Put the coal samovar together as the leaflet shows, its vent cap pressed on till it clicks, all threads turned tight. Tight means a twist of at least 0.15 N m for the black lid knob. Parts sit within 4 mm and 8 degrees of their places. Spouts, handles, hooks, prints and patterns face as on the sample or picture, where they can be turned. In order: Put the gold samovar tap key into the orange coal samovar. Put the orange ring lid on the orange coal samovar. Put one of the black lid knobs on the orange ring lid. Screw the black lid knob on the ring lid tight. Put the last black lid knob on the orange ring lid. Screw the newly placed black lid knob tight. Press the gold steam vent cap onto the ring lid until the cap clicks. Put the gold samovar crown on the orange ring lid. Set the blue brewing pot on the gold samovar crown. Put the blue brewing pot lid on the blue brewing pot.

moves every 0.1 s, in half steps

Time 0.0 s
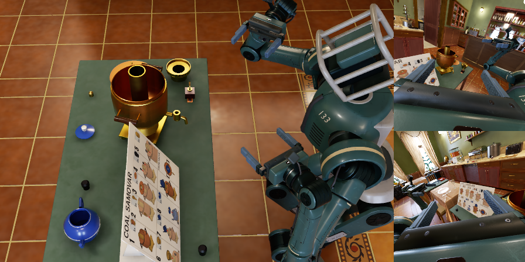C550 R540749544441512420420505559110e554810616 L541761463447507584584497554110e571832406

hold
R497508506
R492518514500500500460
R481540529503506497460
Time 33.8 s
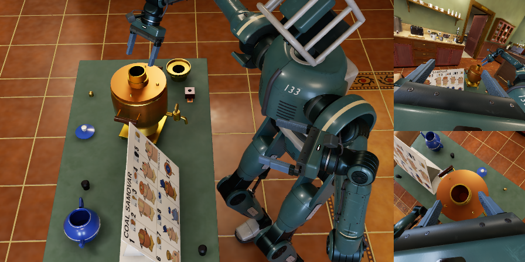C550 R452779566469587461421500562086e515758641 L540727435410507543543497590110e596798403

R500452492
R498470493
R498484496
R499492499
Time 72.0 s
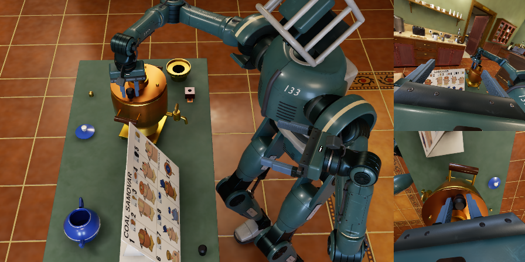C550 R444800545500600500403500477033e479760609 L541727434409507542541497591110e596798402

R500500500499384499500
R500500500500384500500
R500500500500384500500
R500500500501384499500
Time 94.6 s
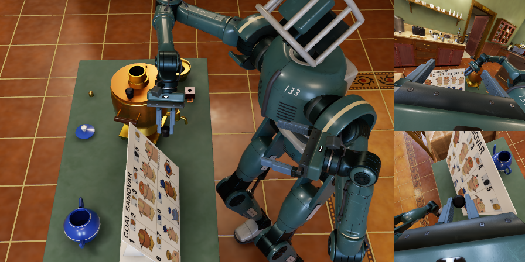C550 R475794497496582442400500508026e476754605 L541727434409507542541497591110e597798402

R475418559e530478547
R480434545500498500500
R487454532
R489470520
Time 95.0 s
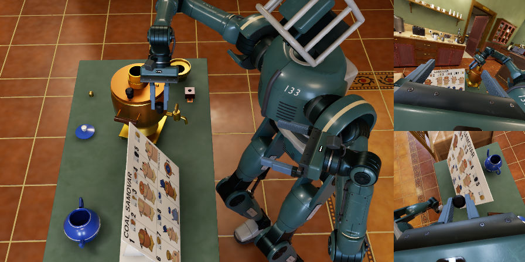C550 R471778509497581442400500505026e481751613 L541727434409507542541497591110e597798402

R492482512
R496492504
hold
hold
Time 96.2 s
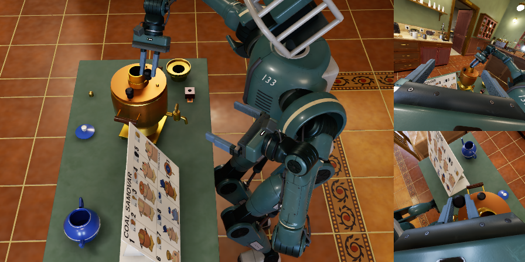C550 R459775546483582445404500529026e494751640 L510727454422507562562497578110e560798409

B513477424
B512477426
B511479433
R500500500501498499500 B509482442
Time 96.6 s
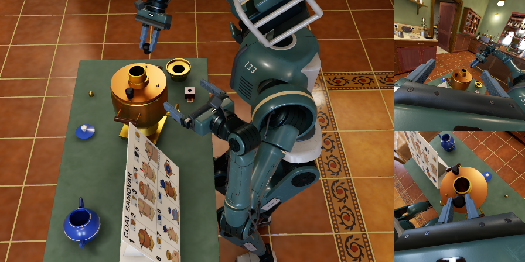C550 R457775577472582449412500548026e511751662 L488727477437507577577497564110e527798422

B507486454
B506490468
B503495483
hold
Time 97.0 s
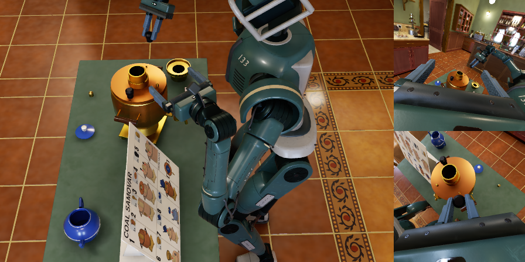C550 R458775589469582452416501555026e521751671 L481727487443507582582497557110e513798431

hold
hold
hold
hold
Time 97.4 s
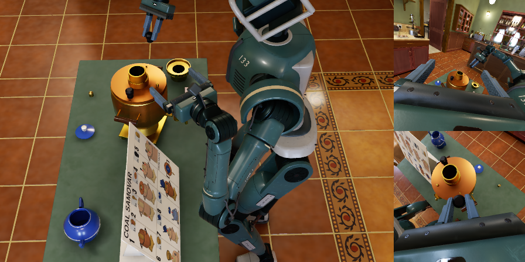C550 R459775589469582452416500554026e521751671 L481727486443507582582497557110e513798431

hold
R500502500
R500514500
R501530501
R500552500
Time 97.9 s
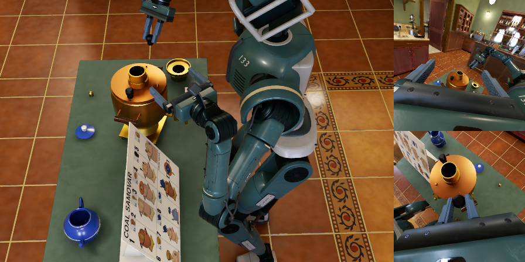C550 R459779589469582452416500554026e521752671 L481727486443507582582497557110e513798431

R498568496500498500500
R497566492
R494550489
R495532490
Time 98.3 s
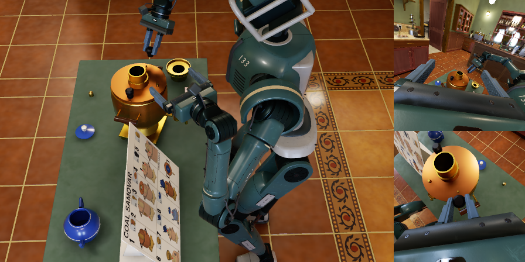C550 R458791587470582452416501554026e521756672 L481727486443507582582497557110e513798431

R497518492
R498508496
R499502499
hold
hold
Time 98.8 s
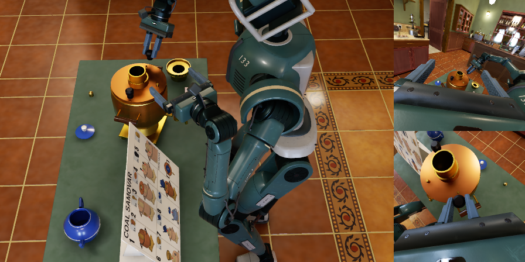C550 R457793586470582452416500554026e520756671 L481727486443507582582497557110e513798431

hold
R495500490
R489500479
R485504469
R485506467
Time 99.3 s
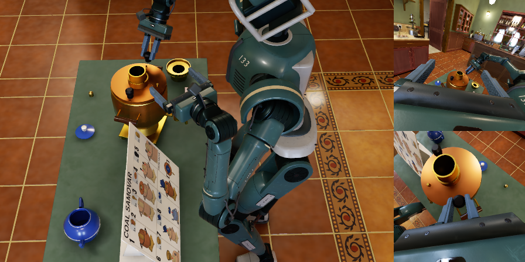C550 R455793583470582452416500554026e516756669 L481727486443507582582497557110e513798431

R489514476
R495520490
R500522500
R501516501
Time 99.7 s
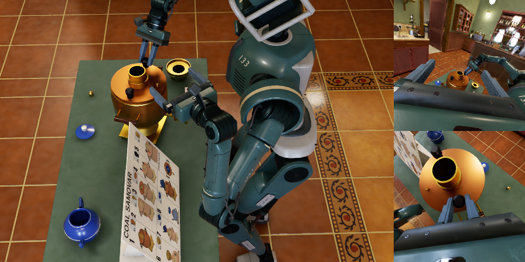C550 R454796580470582452416500554026e513757668 L481727486443507582582497557110e513798431

R500512500
Re501494501
hold
hold
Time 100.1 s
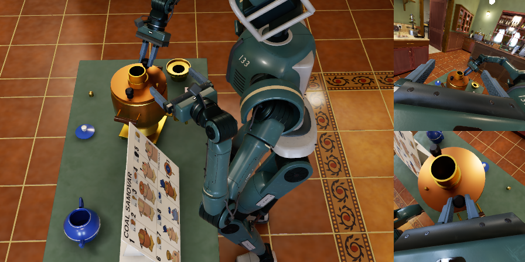C550 R454797580469582451416500554026e514756668 L481727486443507582582497557110e513798431

R500504500501500499510
R500504500500500500508
hold
R501498501500500500500
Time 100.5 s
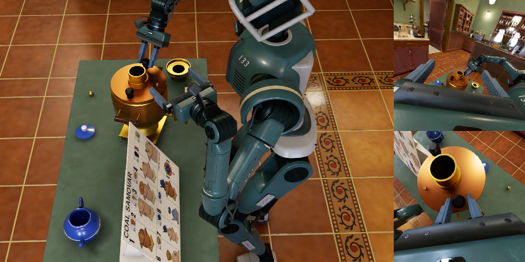C550 R454798580469582451416500554034e514757668 L481727486443507582582497557110e513798431

hold
R500500500503500497500
R500502500508500494500
R500502500517500491500
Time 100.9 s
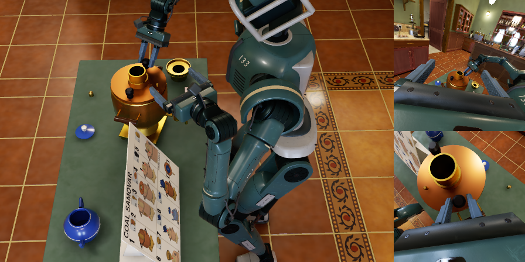C550 R454798580471584454416501554034e512756667 L481727486443507582582497557110e513798431

R499504501524500486500
R500504503528500482500
R500504503532500480500
R501504501532500480500
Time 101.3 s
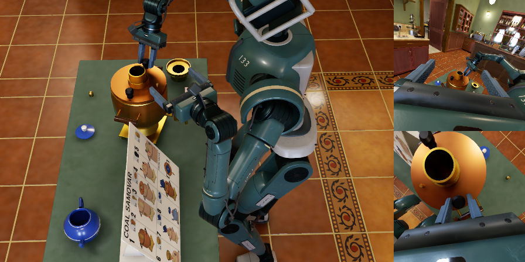C550 R454799580480592467416501554034e503752660 L481727486443507582582497557110e513798431

R501504501532500480500
R503502503530500482500
R502500504528500485500
R502500504522500488500
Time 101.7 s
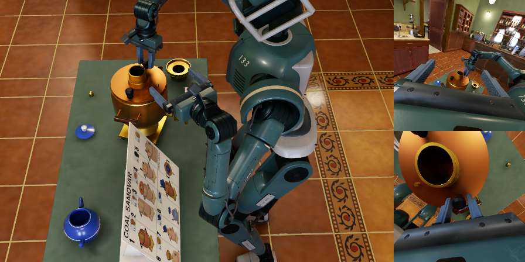C550 R455799581495599491416500554034e494748651 L481727486443507582582497557110e513798431

R501500501517500491500
R500502500511500494500
R500502500506500497500
hold
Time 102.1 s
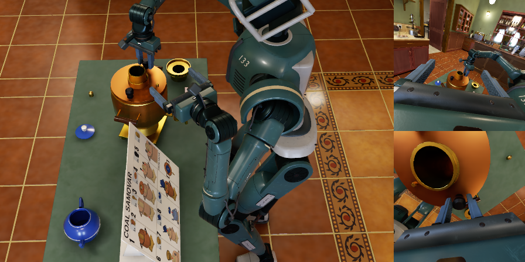C550 R455800581500600500416500554034e491746646 L481727486443507582582497557110e513798431

hold
hold
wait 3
R500498500501492499500
R501498499501456499500e498494496
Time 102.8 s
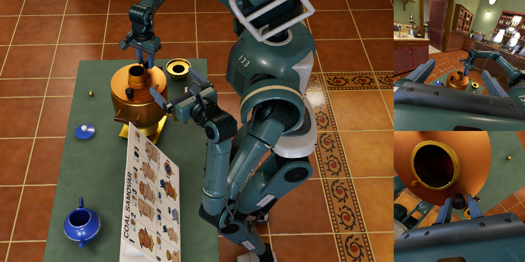C550 R455799581500600500413500550034e491746646 L481727486443507582582497557110e513798431

R500500497500420500500
R500500500500420500500
R500500500499446499500
R500500500499474499500
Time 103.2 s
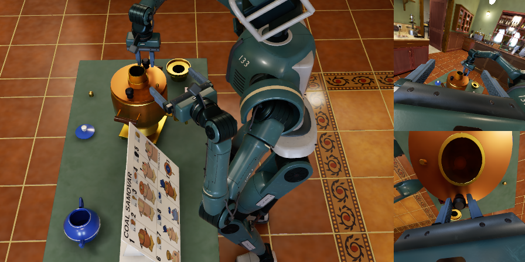C550 R455799581500600500400500506034e491747646 L481727486443507582582497557110e513798431

R500500500500492500500
hold
R500500500500500500487
hold
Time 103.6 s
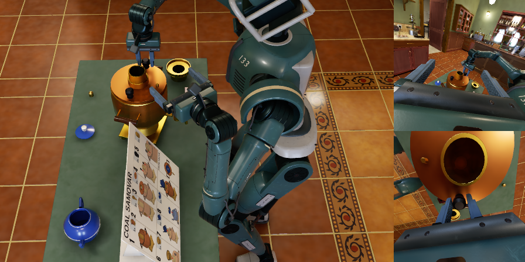C550 R455799581500600500400500502028e491747646 L481727486443507582582497557110e513798431

hold
hold
R500500500500508500500
R500500500500542500494
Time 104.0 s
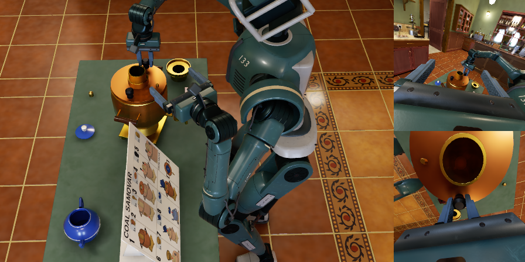C550 R455799581500600500400500504027e491747646 L481727486443507582582497557110e513798431

R500500500501582501500
R500500500501602501500
R500500500501606501500e503486500
R500500500501606501500
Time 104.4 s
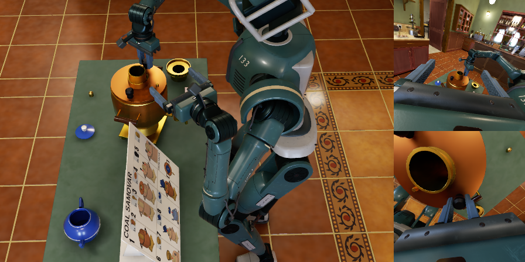C550 R455799581500600500429501571027e491745646 L481727486443507582582497557110e513798431

R500500500501608501500
R499500501501608501500
R499500501501608501500
R499500501501606501500e501484496
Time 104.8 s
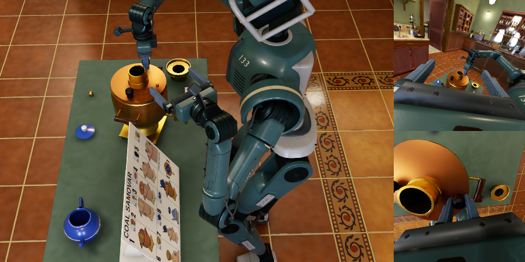C550 R455800581500600499498501600027e492744646 L481727486443507582582497557110e513798431

R500500500503606500500
R500500500503606500500
R500500500503606500500
R500500500503608500500
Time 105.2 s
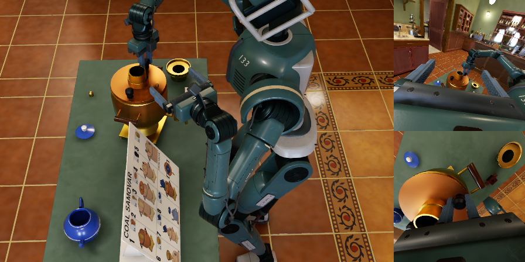C550 R455799581500600499568501574027e492742646 L481727486443507582582497557110e513798431

R501500501503608500500e501482493
R501502501503606500500
R500500500503602500500
R500500500503580500500
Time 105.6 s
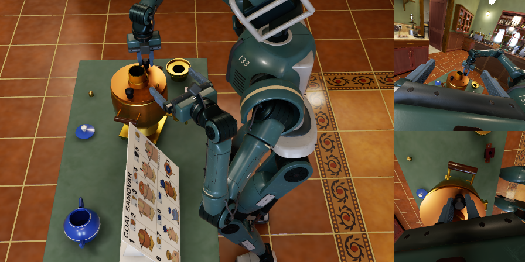C550 R455800581499600499600501510027e493739646 L481727486443507582582497557110e513798431

R499500501501554499500
R499500501501528499500
hold
hold
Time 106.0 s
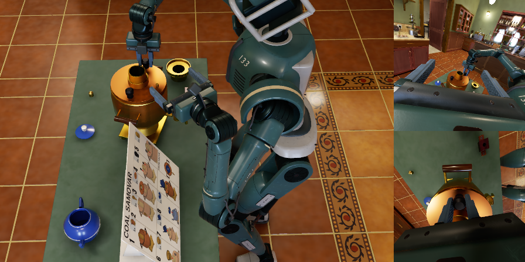C550 R455800581499600499600501492027e493738645 L481727486443507582582497557110e513798431

R500500500501500499510
R500500500501500499506
hold
hold
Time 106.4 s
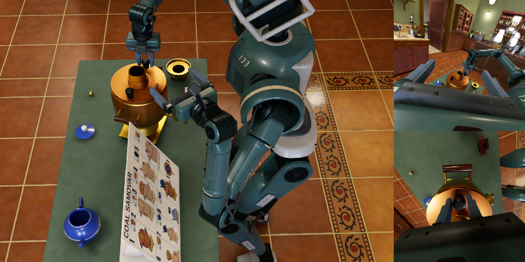C550 R455800581500600500600500492033e493738645 L481727486443507582582497557110e513798431

R501500501501492499500
R501500501500454500500
R501500499500410500500
R500500500500388500500e499508501
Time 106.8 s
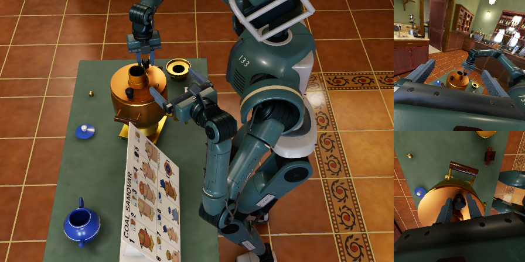C550 R455800581500600500594500533033e492739645 L481727486443507582582497557110e513798431

R500502500499384499500
R500500500499384499500
R500500500500382500500
R500500500500384500500
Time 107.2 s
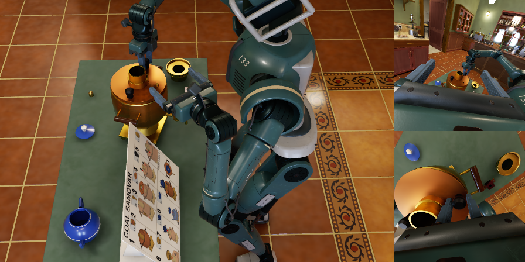C550 R455800581500600500548500588033e492742646 L481727486443507582582497557110e513798431

R500500500500384500500e499508501
R500500500500382500500
R500500500500382500500
R500502500500382497500
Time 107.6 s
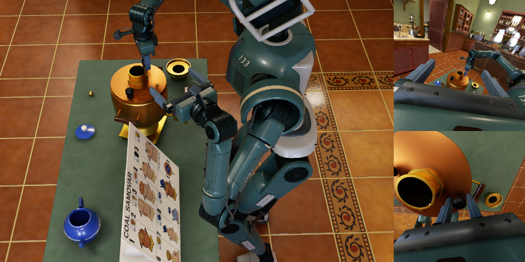C550 R455800581500600500467500595033e491744646 L481727486443507582582497557110e513798431

R499500499499384499500e497506497
R501500499500384500500
R500498500500384500500
R500500500500384500500
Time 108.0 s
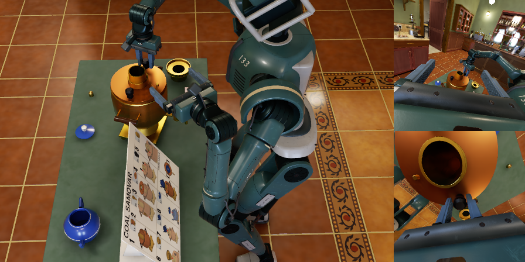C550 R455799581500600500405500530033e491746646 L481727486443507582582497557110e513798431

R500500500499384499500
R500502500499382499500e499504499
R500500500500384500500
R500500500500384500500
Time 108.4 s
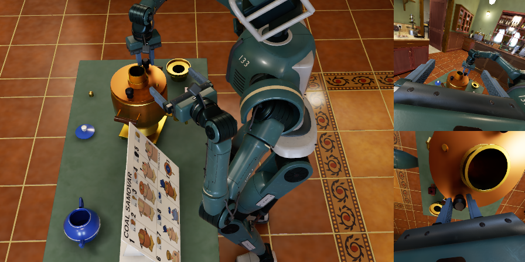C550 R455800581500600500414500450033e491747646 L481727486443507582582497557110e513798431

R500500500501382499500
R499500501501382499500
R500500500499384499500
R500500500499384499500e500502500
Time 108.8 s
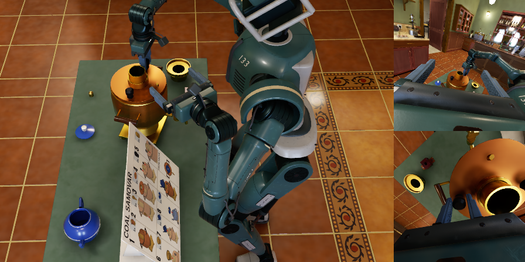C550 R455800581500600500479500402033e490750646 L481727486443507582582497557110e513798431

R500500500499384499500
R500500500500382500500
R500500500500388500500
R500500500500414500500
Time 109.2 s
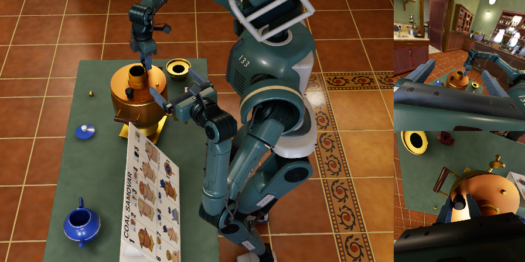C550 R455800581500600500556500417033e490751646 L481727486443507582582497557110e513798431

R500500500500444500500
R500500500500472500500
hold
hold
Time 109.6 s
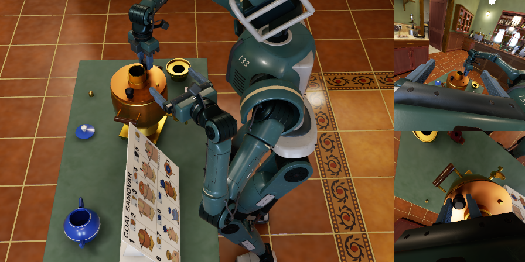C550 R455800581500600500570500428033e490752646 L481727486443507582582497557110e513798431

R500500500500502500488
hold
hold
hold
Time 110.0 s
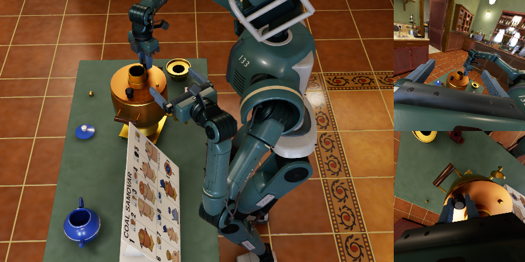C550 R455800581500600500569500428026e490752646 L481727486443507582582497557110e513798431

R501500499500508500500
R500500500500546500500
R500500500500588500500e500488497
R500500500500612500500
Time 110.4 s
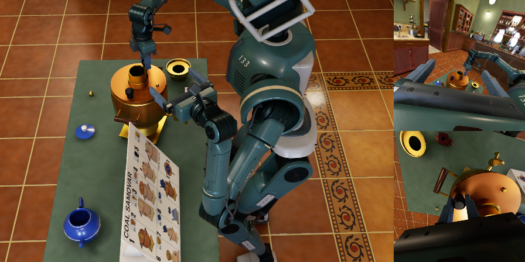C550 R455800581500600500535500406026e490751646 L481727486443507582582497557110e513798431

R500500500500616500500
R499500501501616501500
R499500501501618501500
R499500501501616501500e501488499
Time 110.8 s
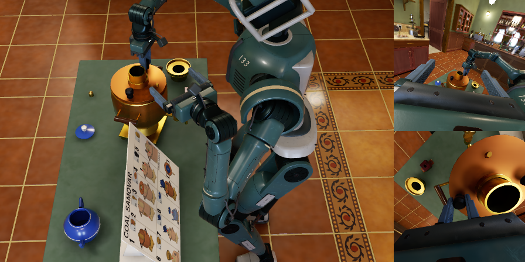C550 R455800581500600500454500411026e490750647 L481727486443507582582497557110e513798431

R499500501501618501500
R497500500501618501500
R497500500501616501500
R499500501503616500500e500488497
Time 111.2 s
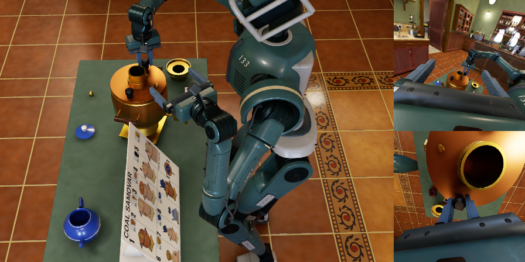C550 R454800581500600499403500474026e491748646 L481727486443507582582497557110e513798431

R500500500503616500500
R500500500503618500500
R500502500501618501500
R499500501501618501500e503486500
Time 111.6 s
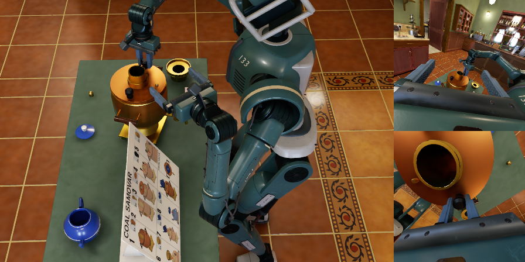C550 R454800581500600499416500555026e491746646 L481727486443507582582497557110e513798431

R499500501503616500500
R499500501503616500500
R499502501501616501500
R499500501501618501500e501486496
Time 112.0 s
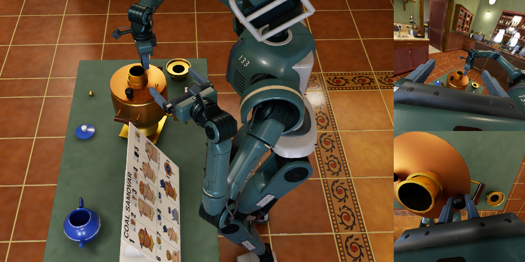C550 R454800581500600499484501599026e491744646 L481727486443507582582497557110e513798431

R499500501501618501500
R499500501501618501500
R499500501503616500500
R499500501503616500500
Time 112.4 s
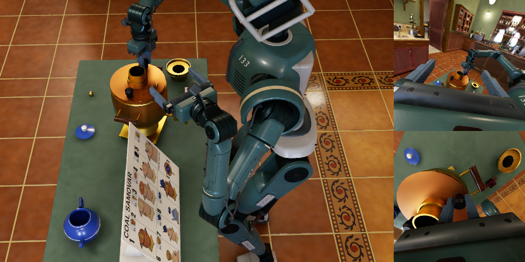C550 R454800581500600499562501578026e492742646 L481727486443507582582497557110e513798431

R499500501503616500500e503482497
R500500500503616500500
R500500500503612500500
R500500500503586500500
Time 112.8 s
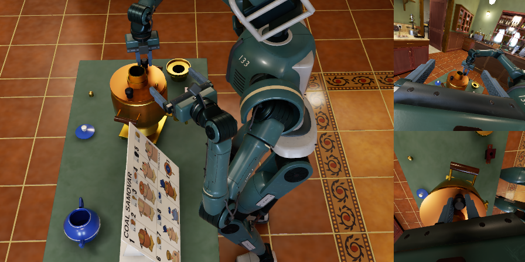C550 R454800581500600499599500510026e492739645 L481727486443507582582497557110e513798431

R499500501503556500500
R499500501501528499500
hold
hold
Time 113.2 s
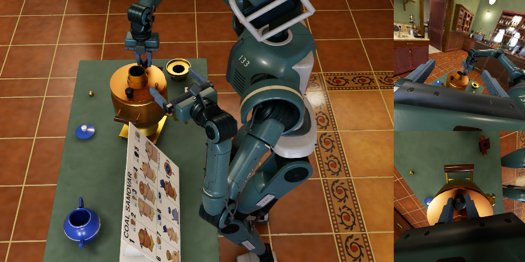C550 R453800581500600499600500492026e492739645 L481727486443507582582497557110e513798431

R500500500
R500500500501500499510
R500500500501500499507
hold
hold
